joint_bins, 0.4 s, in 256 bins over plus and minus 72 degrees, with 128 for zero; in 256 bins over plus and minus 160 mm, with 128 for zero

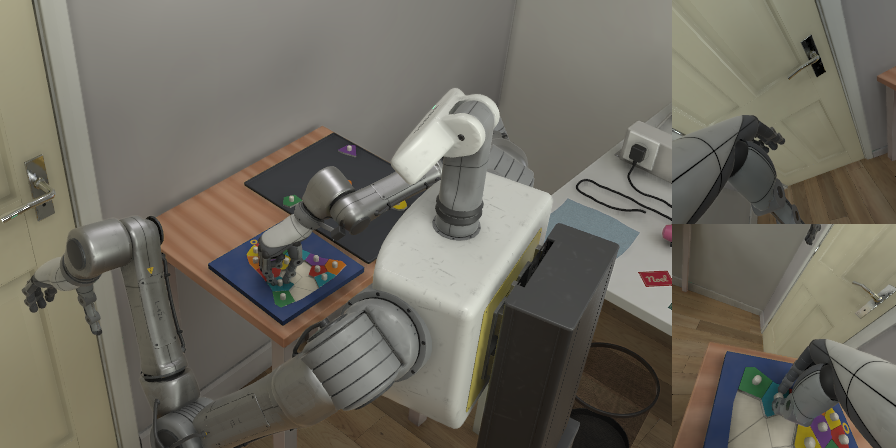R joints 26 65 -57 129 39 -48 27, 501 -211 30, 0 0 -100, 70 72 0, 1, tips 17 39 134, 17 64 135, 7 47 77, -11 43 68. L joints 37 12 -6 118 9 -115 20, 635 226 224, 0 0 -100, -100 0 0, 104, tips 9 10 133, 25 -112 135, 6 -113 135, -11 -113 131. Torso joints 741. Base. Camera -297 971 1341, 38 -68 -63, -86 -51 3

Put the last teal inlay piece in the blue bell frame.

128 128 128 128 128 128 128 9 128 124 129 128 131 128 128 128 128 128 128 128 128 128 128 128 128 128 128 255 128 128 128 128 128 128 128 128 128 128 128 128 128 128 128 128
